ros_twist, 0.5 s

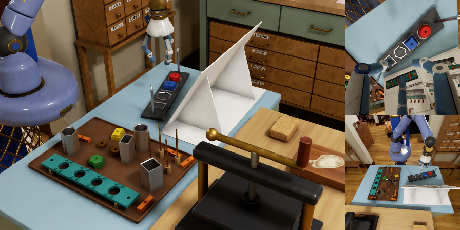R 444 317 961, 4 -1 -100, 83 55 3, 47, tips 0 -33 146, 27 16 145, -27 15 146. Base. Camera 1264 -802 1660, -48 68 -56, 83 56 -3

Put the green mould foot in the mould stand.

twist: {linear: {x: 0.026, y: -0.237, z: -0.016}, angular: {x: 0.01, y: 0.03, z: 0.05}}
gripper: {position: 0.054}
thumb: {thumb_x: 0.000, thumb_y: 0.000, thumb_z: 0.000}
index: {index_x: 0.000, index_y: 0.000, index_z: 0.000}
middle: {middle_x: 0.000, middle_y: 0.000, middle_z: 0.000}
cmd_vel: {linear: {x: 0.000, y: 0.000}, angular: {z: 0.000}}
